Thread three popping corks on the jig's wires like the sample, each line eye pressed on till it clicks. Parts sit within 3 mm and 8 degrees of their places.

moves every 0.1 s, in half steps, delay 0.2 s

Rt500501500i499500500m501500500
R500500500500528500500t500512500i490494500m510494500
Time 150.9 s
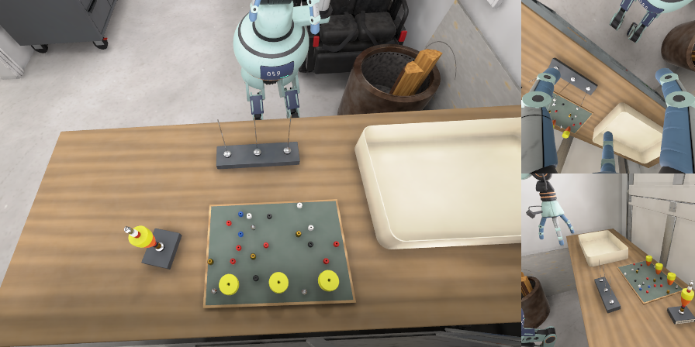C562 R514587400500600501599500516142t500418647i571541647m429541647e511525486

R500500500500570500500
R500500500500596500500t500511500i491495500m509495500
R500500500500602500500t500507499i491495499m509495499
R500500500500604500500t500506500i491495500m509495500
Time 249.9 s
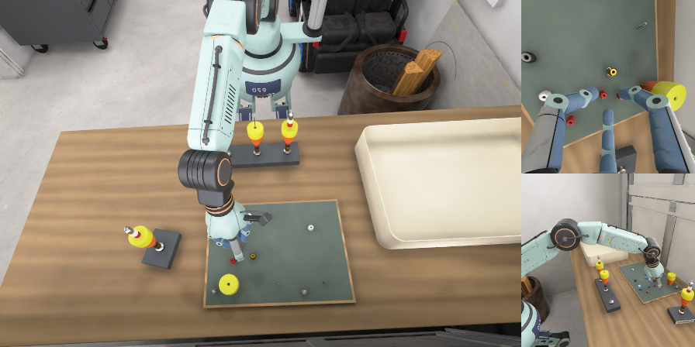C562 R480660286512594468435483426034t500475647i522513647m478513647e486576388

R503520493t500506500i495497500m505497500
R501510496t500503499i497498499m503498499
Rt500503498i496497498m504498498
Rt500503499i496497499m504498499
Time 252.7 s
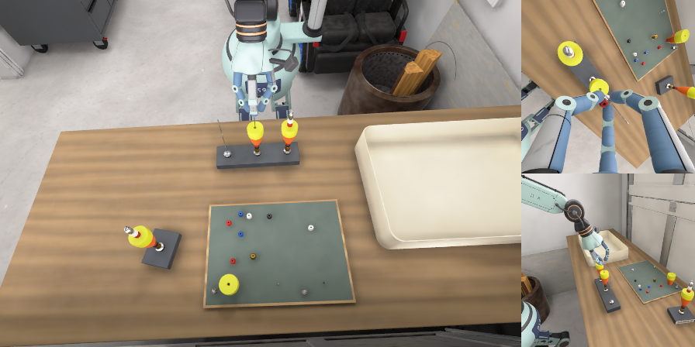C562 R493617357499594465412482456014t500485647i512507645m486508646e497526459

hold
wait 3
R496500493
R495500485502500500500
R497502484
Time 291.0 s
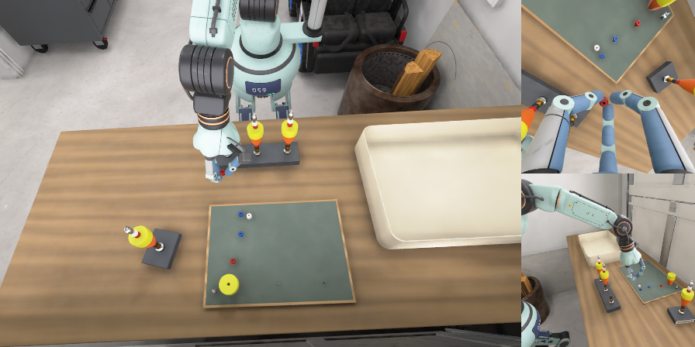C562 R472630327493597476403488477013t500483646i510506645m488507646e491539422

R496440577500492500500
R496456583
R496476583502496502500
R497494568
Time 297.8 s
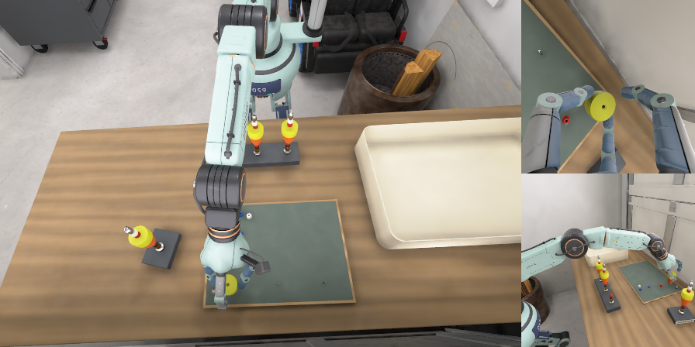C562 R477649261495581441410470467046t500468646i525515646m473516646e489587383

R495428559504504499500
R493434581504504499500
R492442594504504499500
R493450598506504499500
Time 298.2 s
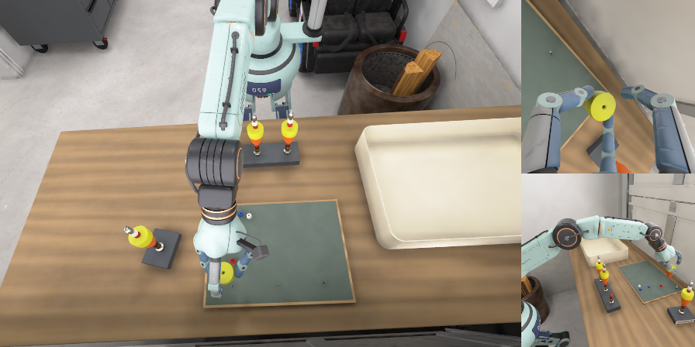C562 R477634270494582442410471469046t500468646i525515645m473516647e490566394

R493454600506504499500
R493454600506504499500
R491452598506504501500
R491452598506504501500
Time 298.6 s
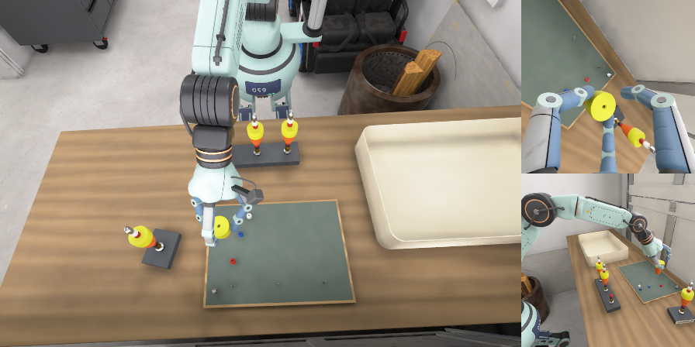C562 R475622292493583444408472471046t500468646i525515645m473516647e491546412

R493454598506504499500
R493454598506504499500
R491454598506504501500
R491456600506504499500
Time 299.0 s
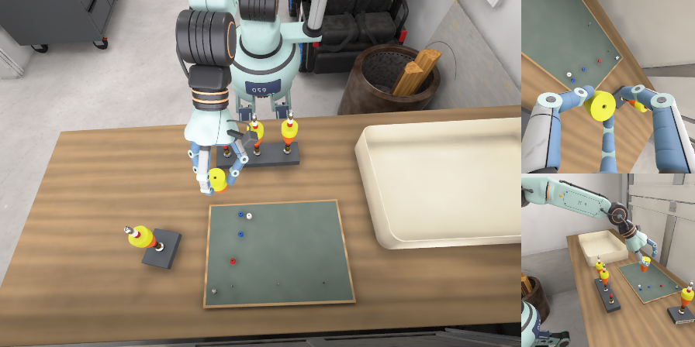C562 R473612314492584447408474473046t500468646i525515645m473516647e493534431

R492464602506504499500
R490474603506504499500
R490482605506504501500
R491490600506504501500
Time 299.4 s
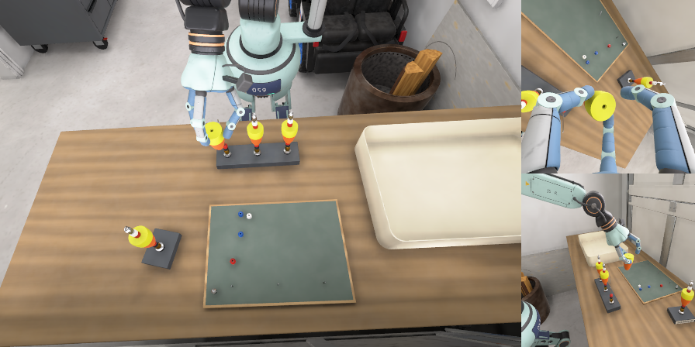C562 R472604336490586450407475475046t500468646i525515645m473516647e496527452

R493496579
R496500554504502499500
R498500529
hold
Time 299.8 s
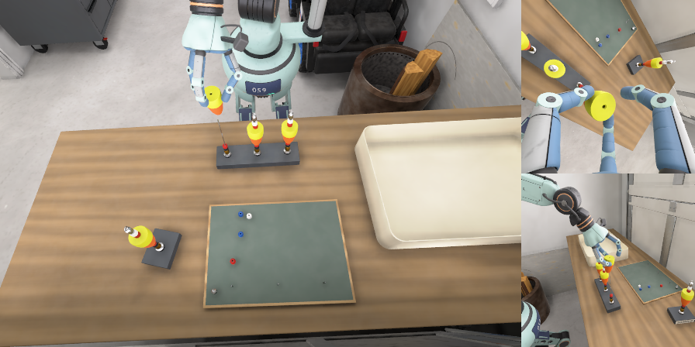C562 R470602355489587452406475476046t500468646i525515645m473516647e500525467

hold
hold
hold
hold
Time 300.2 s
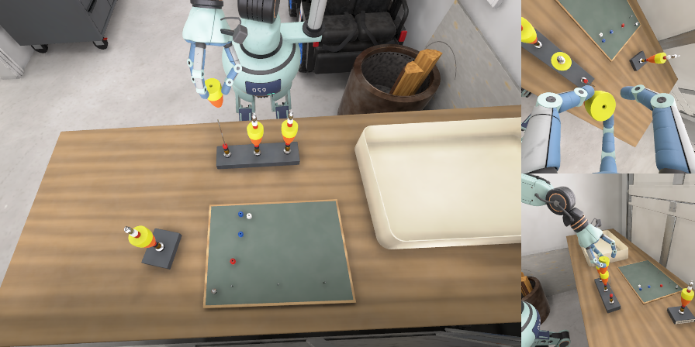C562 R470602358489588453406476476046t500468646i525515645m473516647e500525468

hold
R499506486492500502500
R499510476484500503500
R500512480483500506500
R501512487483500506500
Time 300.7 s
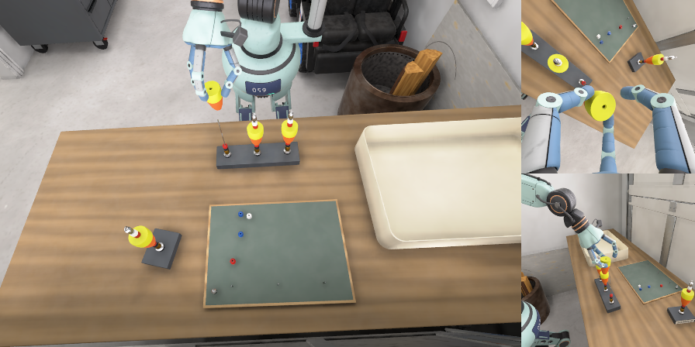C562 R470603355488585448406473478046t500468646i525515645m473516647e500525467

R501514496488500503500
R500516498
R500518498
R500522500
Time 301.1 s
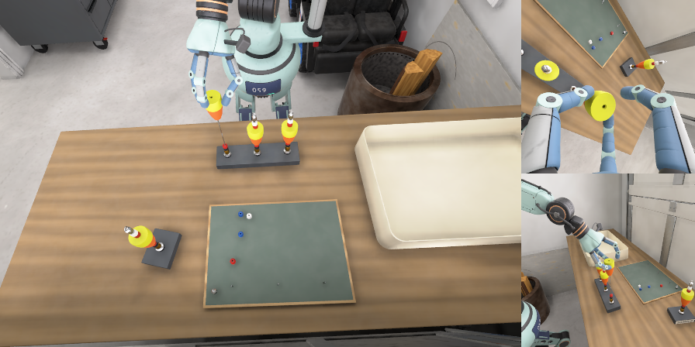C562 R470605353486580442407469480046t500468646i525515645m473516647e500525468

R500538500
R500554500
R500556500
R498546500
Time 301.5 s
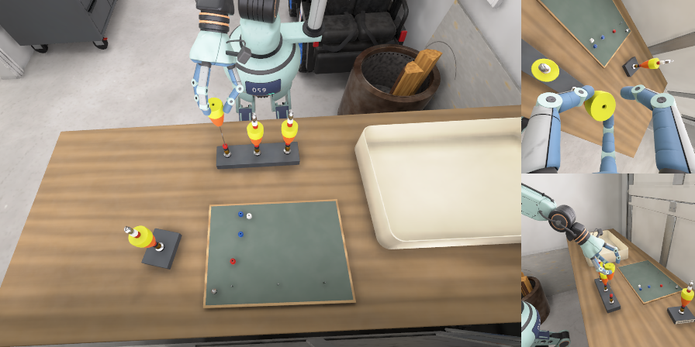C562 R470614353486580442407469480046t500468646i525515645m473516647e499525464

R500526502
R500508502
R500500500
hold
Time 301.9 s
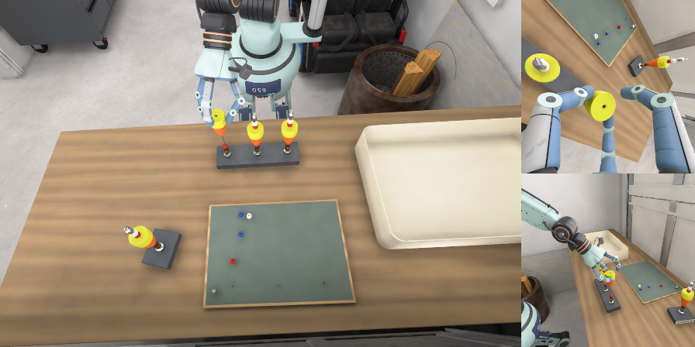C562 R470620353486580442407469480046t500468646i525515645m473516647e499526461

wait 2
R500496500t500501500m501498499
R500492500t500501500m501500500
R500480500t500498500i502501500m498501500
R500470500t500496500i504502500m496502500
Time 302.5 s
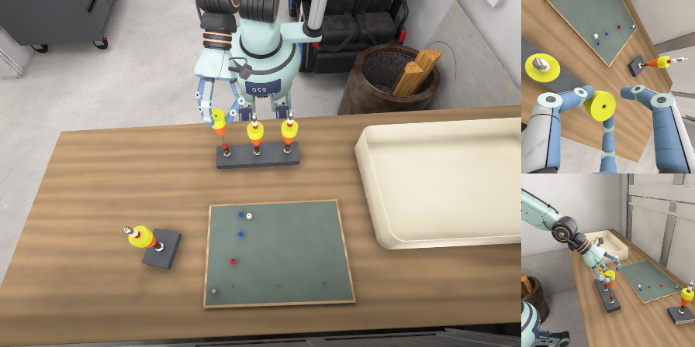C562 R470620353486580442407469480046t500468646i525515645m473516647e499526462

R500476502t500495500i505503500m495502500
Rm496502500
Ri504502501
Rt500499500i503502501
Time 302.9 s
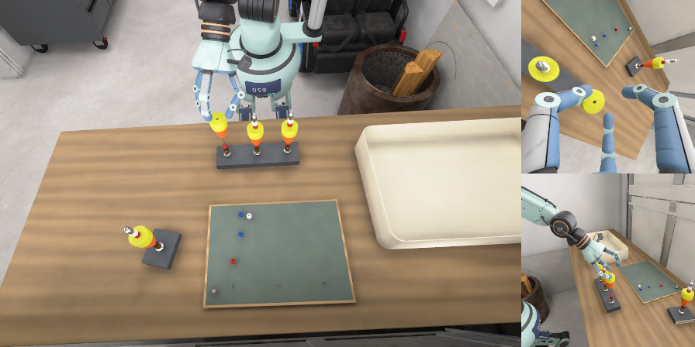C562 R470615353486580442407469480053t500464646i528516645m470518647e499525464

R499500496t500506500i497498501m505496500
R499496478t500502500i499499500m502498499
R500496455t500502500i497498500m503498499
R503512432504498499500t500505500i496498500m505497500
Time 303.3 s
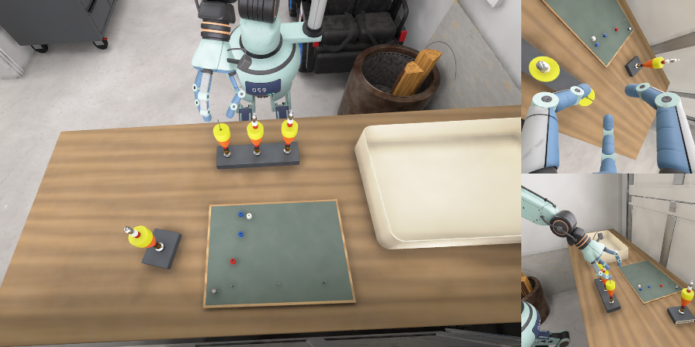C562 R470615352486580442407469480054t500465647i530518646m469518647e499526462

R508534416508496498500t500505500m504498500
R511548410508494498500t500505500i496498500
R513552409508494498500t500505500i496498500m504498500
R511552411506496499500i496498500m504498500
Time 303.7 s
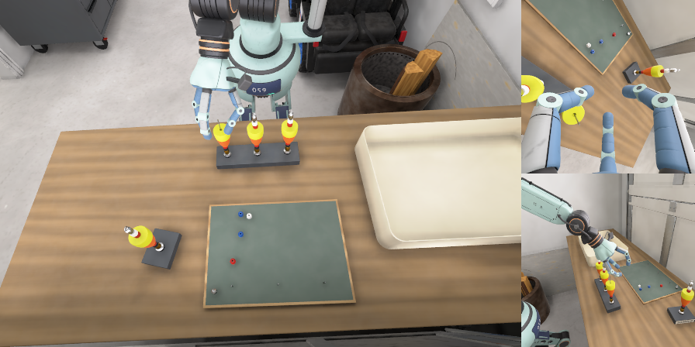C562 R471619337488583445407471477045t500470646i526515646m474515646e495529444

R511552411506496499500t500501500i500499500m501500500
R513552411506496499500t500502499i497498499m502498499
R511554411506496499500t500501500i501500500m499500500
R512552413506496499500t500502499i497499499m503498499
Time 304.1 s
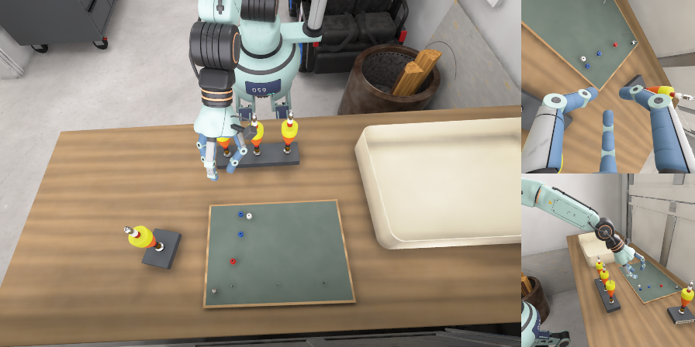C562 R473631317491586450408474472038t500473646i523513646m477514646e492539422

R511552411506494499500i498499500m502499500
R512552413506494499500t500501500
R510554416506494499500
R509560420506496499500m501500500
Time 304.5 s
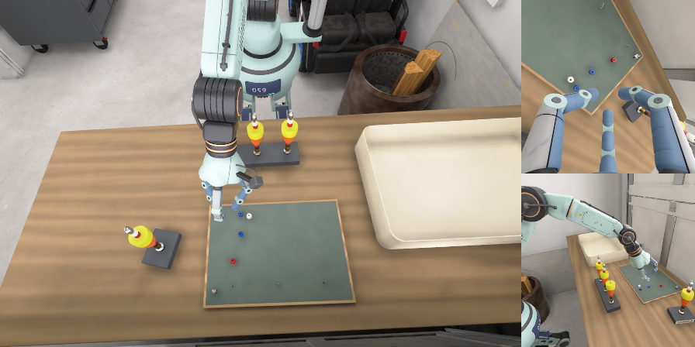C562 R475642298493589455408476468033t500475646i521512646m478512646e490554403

R506562427506496499500t500499501i501501501m499501501
R504556446
R501546467500498498500
R499524486
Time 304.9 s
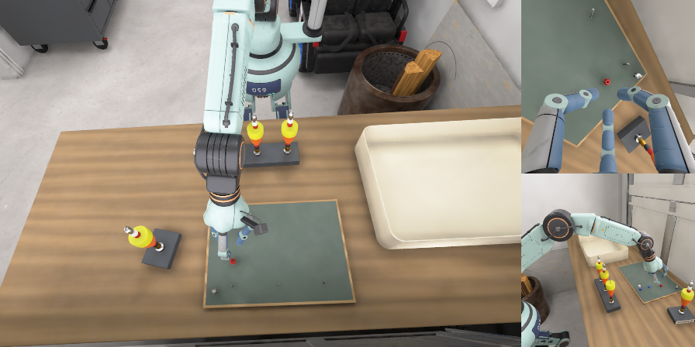C562 R477655282495591460409479463034t500475646i521512646m478513646e489574389

R499508494500500500500
hold
hold
hold
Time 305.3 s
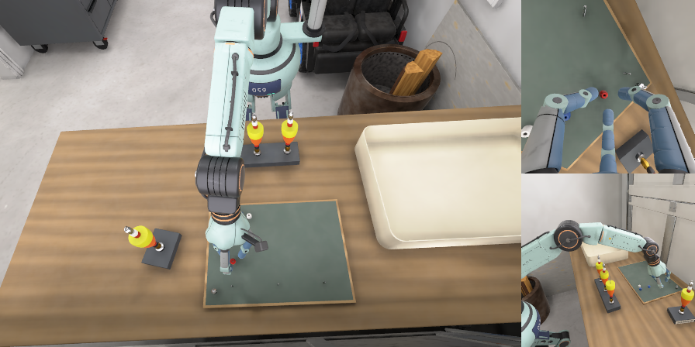C562 R477660279496591460409480463035t500475647i522513647m478513647e489578387

hold
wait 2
R499514494t500506500i495497500m505497500
R499526488i491495500m509495500
R499528488t500506500i495497500m505497500
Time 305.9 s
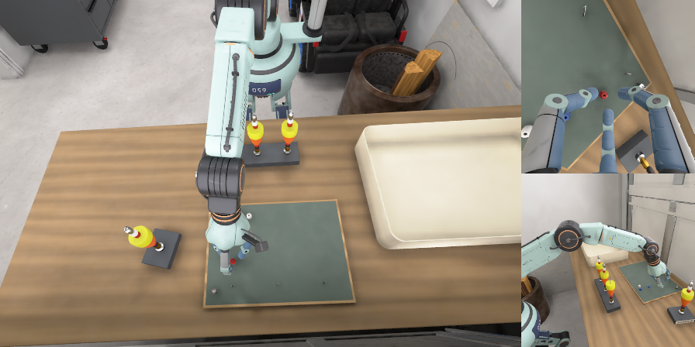C562 R477661278496591460409480463034t500475647i521513647m478513647e489579386

R498518492t500506500i495497500m505497500
R499510496t500503499i497498499m503498499
Rt500503499i496498499m504498499
Rt500502499i496498498m504498498
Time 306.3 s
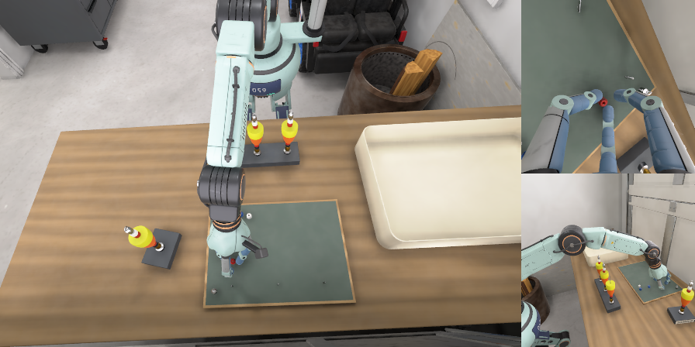C562 R477665276496591460409480463018t500483647i515509647m485509647e489584385

hold
R500496500m502498499
R499490504
R499470515
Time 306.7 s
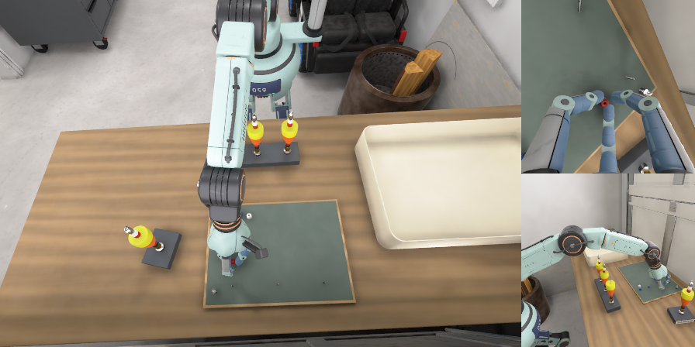C562 R477665276496591460409480463013t500484646i511507645m487508646e489584385

R500450529
R500436547500502500500m501498499
R498430564
R496432575500504500500
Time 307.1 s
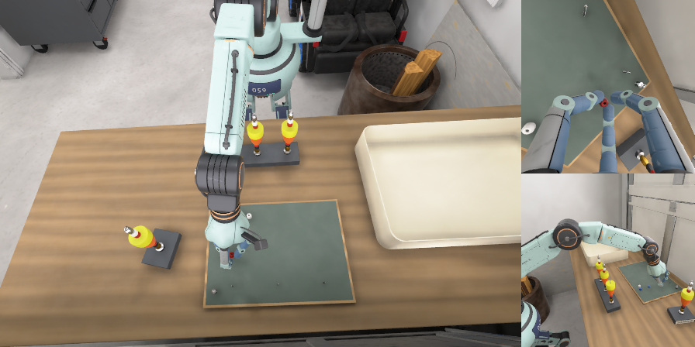C562 R477657281496591459409479463013t500484646i511507645m487508646e489577388

R495434581
R493438581502504500500
R493436581502504500500m500497500
R493438581502504500500
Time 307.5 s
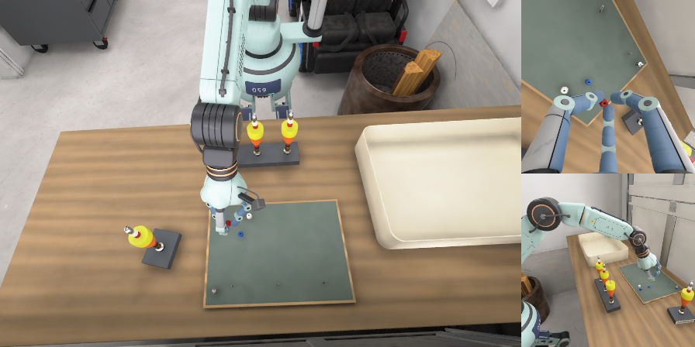C562 R476641300495591459408479466013t500484646i511507645m487508646e490552405

R493438581502504500500
R493438581502504500500
R493436581502504502500
R494436583502504502500
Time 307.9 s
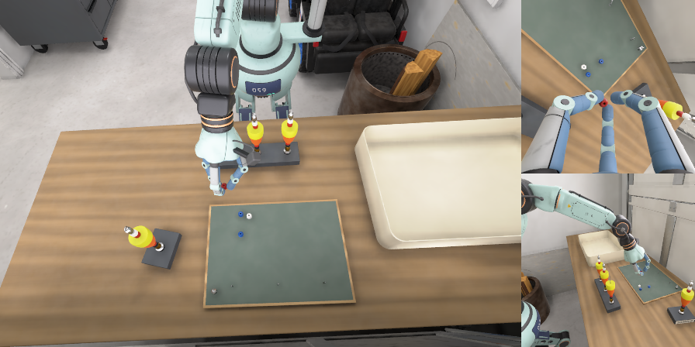C562 R475629315494591459407479469014t500484646i511507645m486507647e491542418

R494440583502504500500
R492448586502504500500
R493462590502504500500m502499499
R493486590502504500500
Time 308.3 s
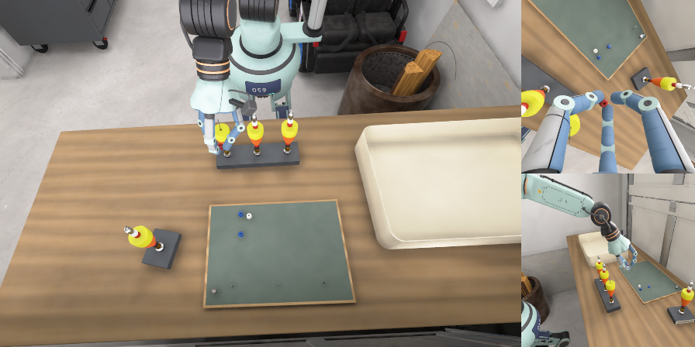C562 R473615336492591459406479472014t500484646i511507645m486507647e494530442

R494510585502504500500
R494524565
R495524544502502500500
R498516521
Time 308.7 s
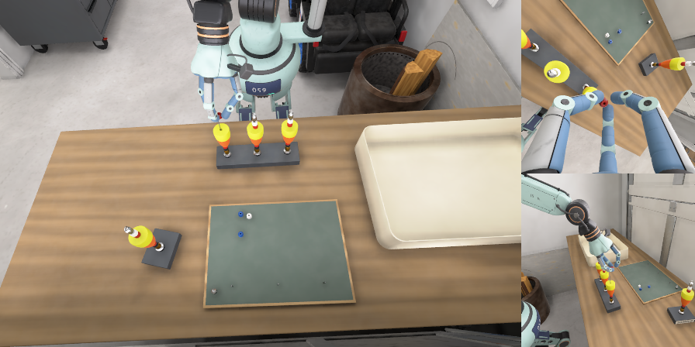C562 R472615352491591459406479474014t500484646i511507645m486508646e497526455

hold
hold
hold
hold
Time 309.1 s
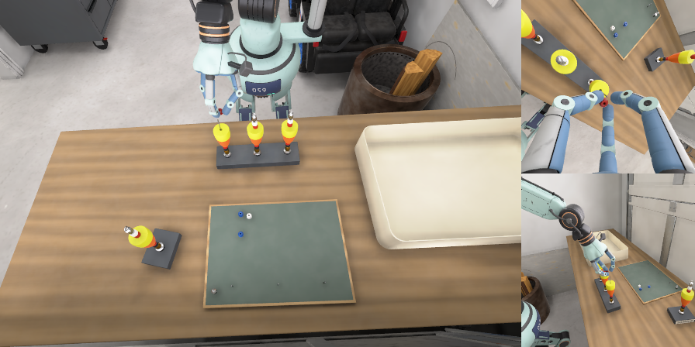C562 R472617356491591460406480474014t500484646i511507645m486508646e498526459

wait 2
R494500491502500502500
R489500486
R491502486
R494502493
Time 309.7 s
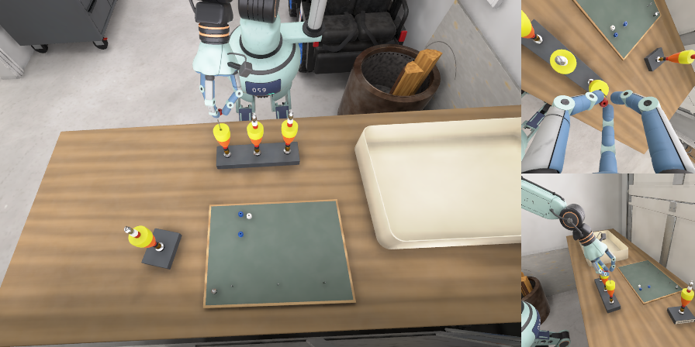C562 R471617356491591461406479474014t500484646i511507645m486508646e498526457

R498506498
R498512498
R500520498
R500524500
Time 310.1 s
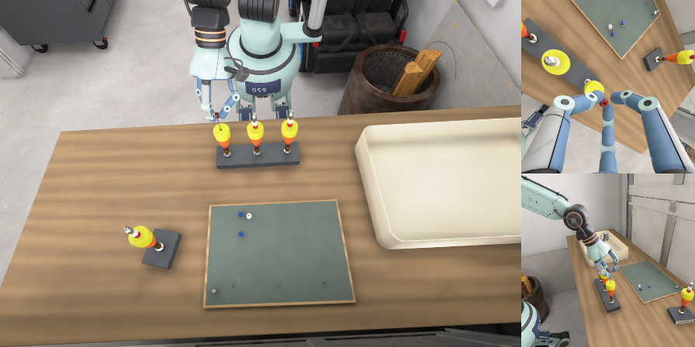C562 R470618354491592461406479474014t500484646i511507645m487508646e497527455

R500530502
R500532500
R500522500
R500508500
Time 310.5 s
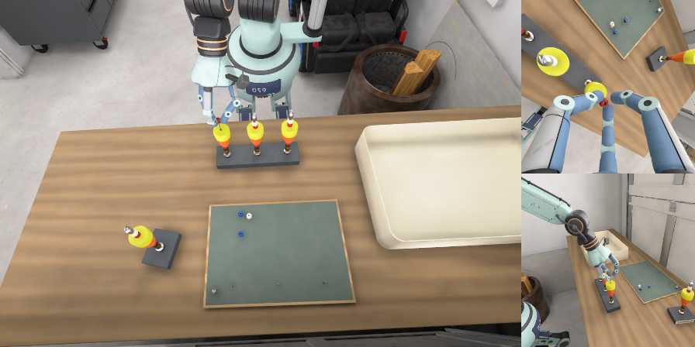C562 R470623354491592461406479474014t500484646i511507645m487508646e496527453

hold
hold
hold
R499490478502496502500m501498499
R497482458502490502500t500501500m500499500
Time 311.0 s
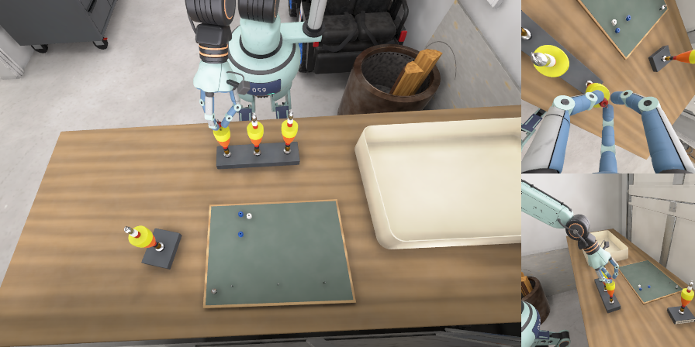C562 R470626354491592461406479474014t500484646i511507645m487508646e496527452

R499490449502478502500t500498500i502501500m498501500
R501502449504470501500t500490501i510505501m491506501
R507520439504466501500i510506501
R513532430504464501500i509505501
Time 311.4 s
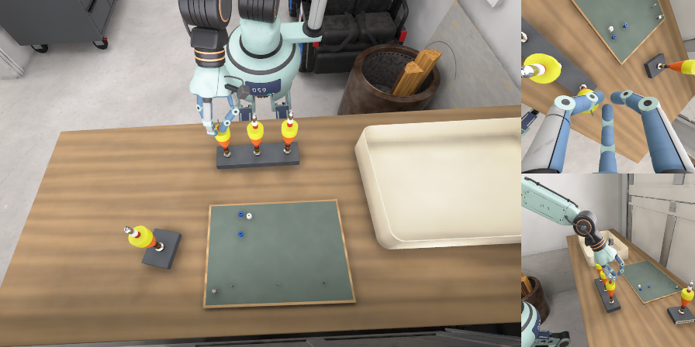C562 R470624345494592462410479463014t500484646i511507645m486507646e494529443

R517534437504464501500m497502500
R516530453502464502500i502501501
R518530459502464502500
R520534459504464501500
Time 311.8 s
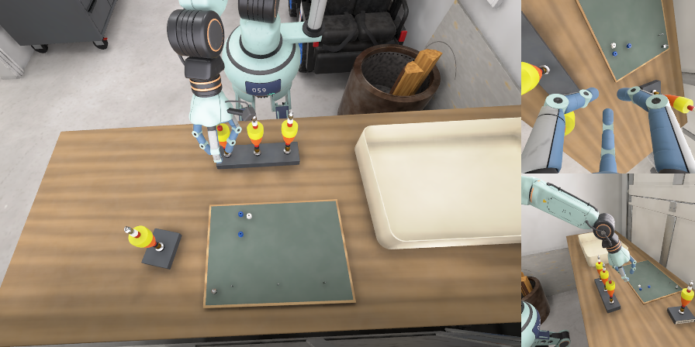C562 R473630332503594466423481439034t500475647i521512646m478512647e490536428

R522540452505464503500
R524542452505464503500
R525542456504464501500
R523540458502464502500
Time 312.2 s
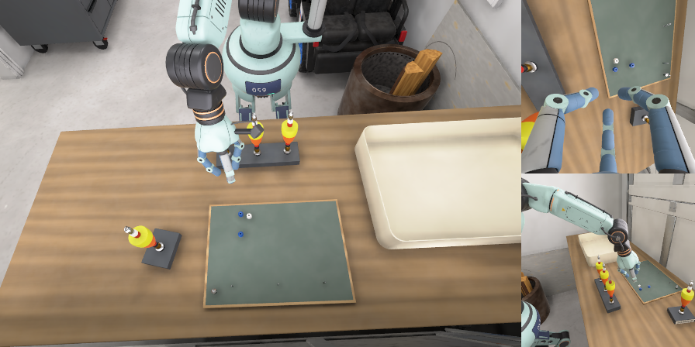C562 R477638322510595471443482420034t500475647i522513647m478512647e488544416

R518536463502466502500
R516534470504466501500
R519542467504466501500
R523552464504468501500
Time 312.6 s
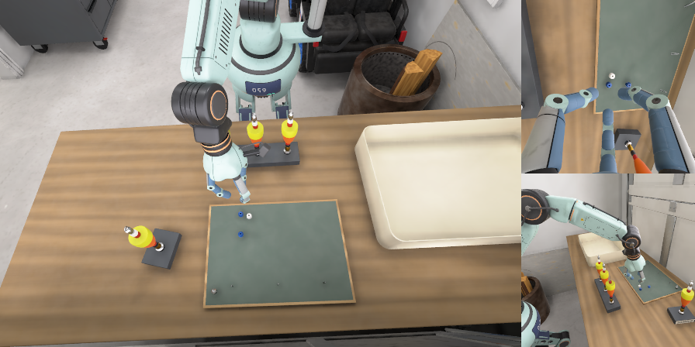C562 R482646314516596478466485407034t500475647i522513647m478512647e487553405

R520556471502472502500
R514548480502476502500
R508528492
R503510497500496500500
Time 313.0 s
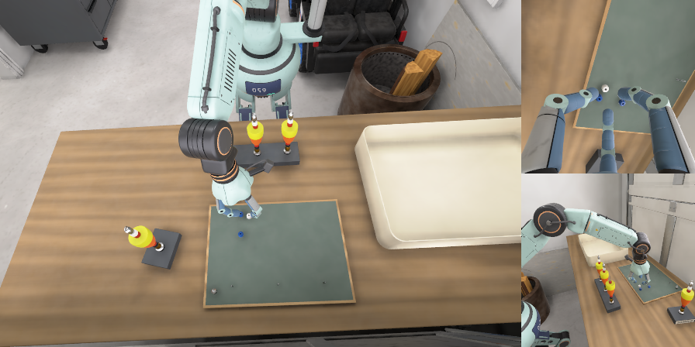C562 R486656308519597485487487402034t500475647i522513647m478512647e487562397

R500500500
hold
hold
hold
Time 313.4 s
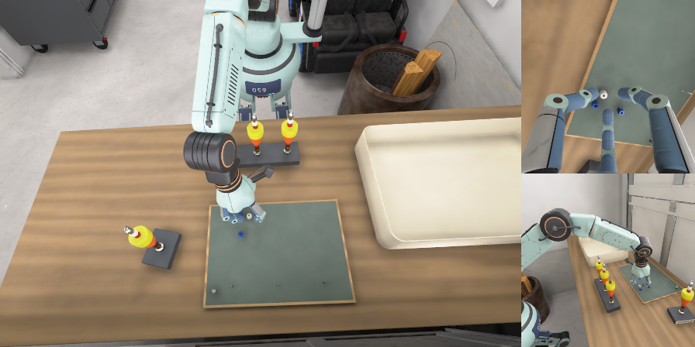C562 R487660307520597487493488401034t500475647i522513647m478512647e487566394

hold
R504516499t500506500i495497500m505497500
R507530496
R507528496t500506500
R504518499t500506500i495497500m505497500
R502508500t500501499i499499499m501499499
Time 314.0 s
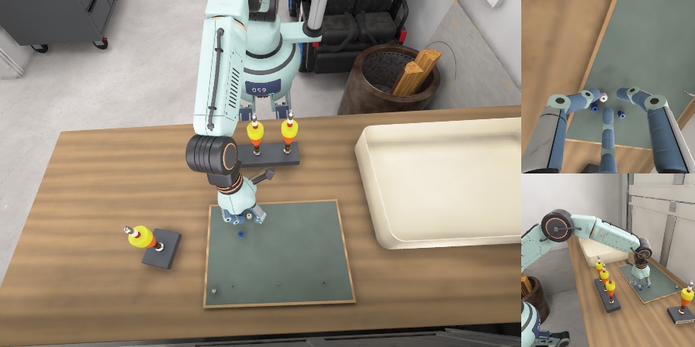C562 R488664306520597487493488401025t500480647i518511647m482510647e487568393

R500504500t500503499i496498499m504498499
Rt500502499i496498499m504498499
Ri497498499
R498496500
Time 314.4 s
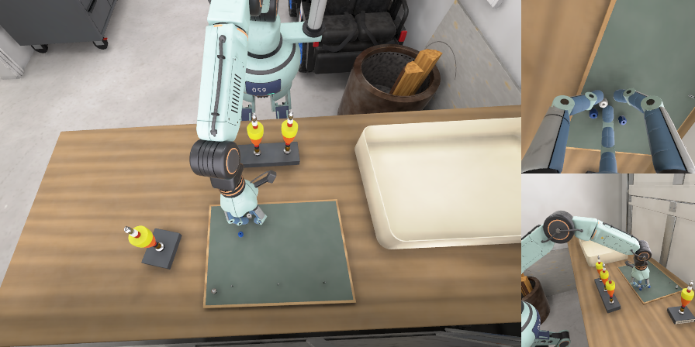C562 R488665306520597487493488401019t500483646i515509646m485509646e487569392

R498488500
R493464508500504500500t500502500m501498499
R488442519500508500500
R486436530500514500500
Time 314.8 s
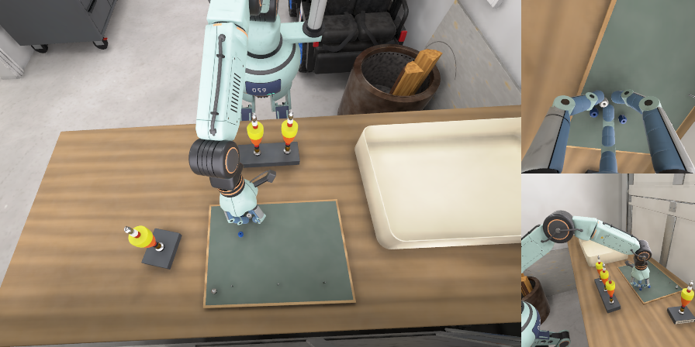C562 R488664306520597487493488401014t500484646i512507645m487508646e487568393

R487440534500520500500
R487448534500528500500
R489454533500536500500
R488452538502538500500
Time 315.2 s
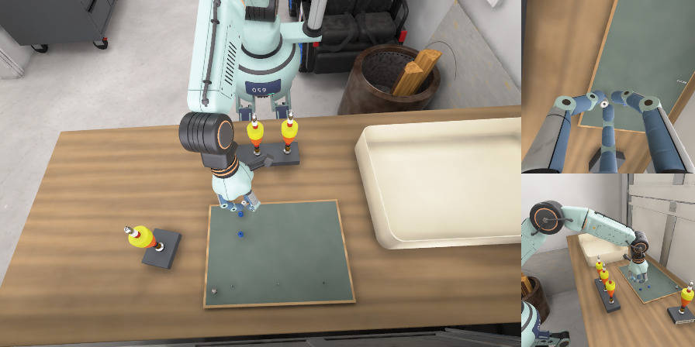C562 R485650313518597484480487403014t500485647i512507645m486508646e488555403

R486446546502538500500
R485442551500538500500
R485442551500538500500
R485442551502536500500
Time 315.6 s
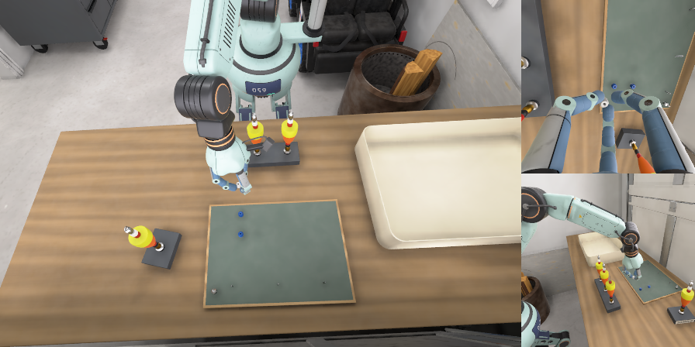C562 R482639322513597479453487413014t500485647i512507645m486508646e489544415

R485442551502536500500
R486446548502538500500
R487452544502538500500
R488464538500538500500
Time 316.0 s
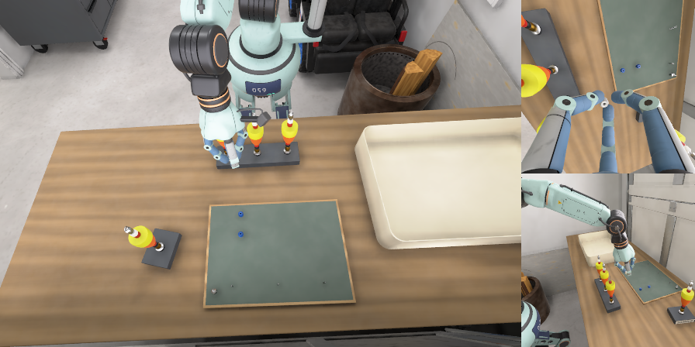C562 R479626333507597476430488429014t500485647i512507645m486508646e491535429

R488472538500538500500
R484476557502536500500
R477480573502534500500
R477490571500530500500
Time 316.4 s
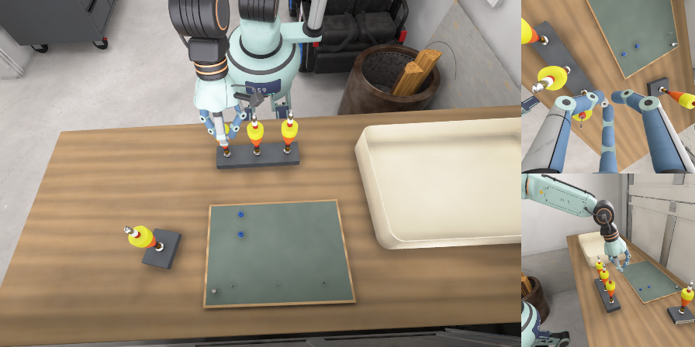C562 R476619342500597475413488452014t500485647i512507645m486508646e494531440

R481502553500524500500
R490506527502514500500
hold
hold
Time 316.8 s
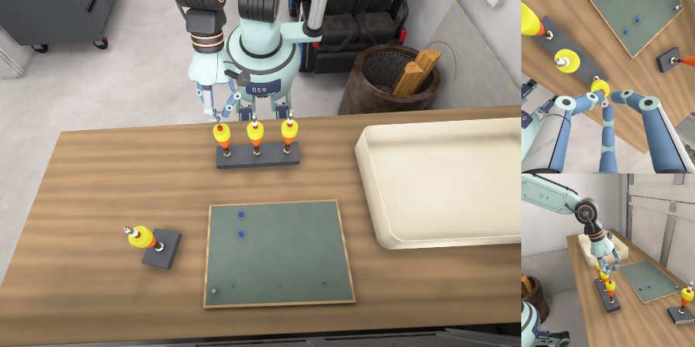C562 R471617355495597475406488470014t500485647i512507645m486508646e495528449

hold
hold
Rt500503499i499500500
hold
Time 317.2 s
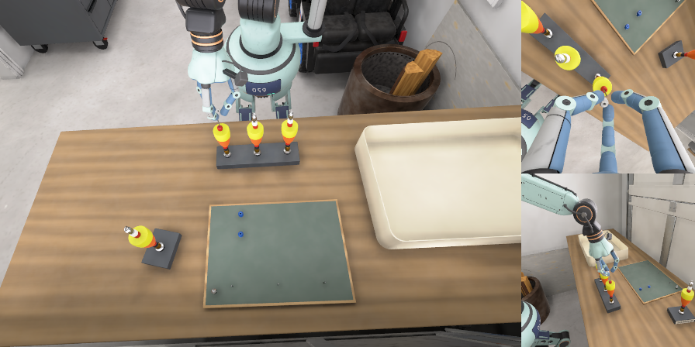C562 R471617355495597476405488471014t500485647i512507645m486508646e495528449

hold
R497500495
R493500489
R493502489
